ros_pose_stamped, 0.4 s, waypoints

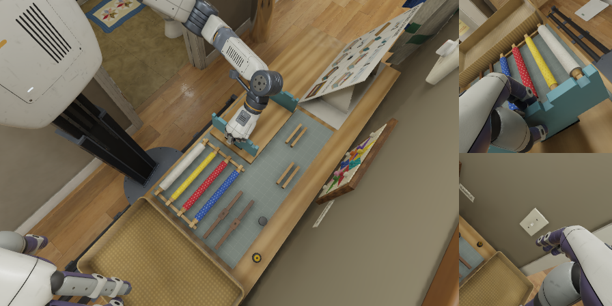R 445 -230 519, 0 0 -100, 100 0 0, 96, tips 15 -12 123, 21 106 124, 4 106 125, -13 107 122, -28 104 102. L 446 185 95, -5 1 -100, 24 97 0, 7, tips 15 -35 124, 24 -58 125, 6 -58 125, -10 -43 56, -22 -42 51. Base. Camera 593 -128 802, -18 32 -93, 90 44 -2
right_pose: {position: {x: 0.4454, y: -0.2304, z: 0.5194}, orientation: {x: 0.707, y: 0.707, z: 0.000, w: 0.000}}
right_gripper: {position: 0.0960}
right_thumb: {thumb_x: 0.0150, thumb_y: -0.0120, thumb_z: 0.1231}
right_index: {index_x: 0.0211, index_y: 0.1056, index_z: 0.1242}
right_middle: {middle_x: 0.0040, middle_y: 0.1063, middle_z: 0.1253}
right_ring: {ring_x: -0.0125, ring_y: 0.1067, ring_z: 0.1216}
right_little: {little_x: -0.0281, little_y: 0.1044, little_z: 0.1022}
left_pose: {position: {x: 0.4460, y: 0.1848, z: 0.0953}, orientation: {x: -0.121, y: -0.992, z: -0.002, w: 0.027}}
left_gripper: {position: 0.0074}
left_thumb: {thumb_x: 0.0153, thumb_y: -0.0354, thumb_z: 0.1243}
left_index: {index_x: 0.0239, index_y: -0.0577, index_z: 0.1253}
left_middle: {middle_x: 0.0057, middle_y: -0.0578, middle_z: 0.1254}
left_ring: {ring_x: -0.0105, ring_y: -0.0426, ring_z: 0.0560}
left_little: {little_x: -0.0221, little_y: -0.0418, little_z: 0.0510}
base: {forward: 0.0000, left: 0.0000, turn_left: 0.000}

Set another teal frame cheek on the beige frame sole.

right_pose: {position: {x: 0.4450, y: -0.2305, z: 0.5195}, orientation: {x: 0.707, y: 0.707, z: 0.000, w: 0.000}}
right_thumb: {thumb_x: 0.0149, thumb_y: -0.0120, thumb_z: 0.1231}
left_pose: {position: {x: 0.4458, y: 0.1847, z: 0.0892}, orientation: {x: -0.119, y: -0.992, z: -0.003, w: 0.029}}
left_gripper: {position: 0.0000}
left_thumb: {thumb_x: 0.0166, thumb_y: -0.0486, thumb_z: 0.1201}
left_index: {index_x: 0.0226, index_y: -0.0508, index_z: 0.1230}
left_middle: {middle_x: 0.0061, middle_y: -0.0523, middle_z: 0.1227}
left_ring: {ring_x: -0.0107, ring_y: -0.0428, ring_z: 0.0559}
left_little: {little_x: -0.0217, little_y: -0.0418, little_z: 0.0508}
base: {forward: -0.0001, left: -0.0001, turn_left: 0.000}
